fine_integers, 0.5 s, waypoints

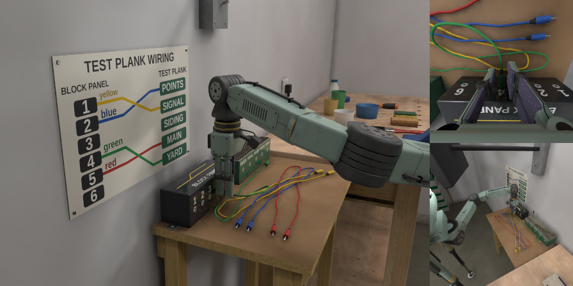R 790 132 918, -1 0 -100, -2 100 0, 22. Base. Camera 409 970 1304, 43 -86 -28, -90 -44 0
78982,13157,91822,278,-31324,21,2176,0,0,0

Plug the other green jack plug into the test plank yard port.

77179,7796,94822,-5942,-30893,-621,2178,46,3,-3
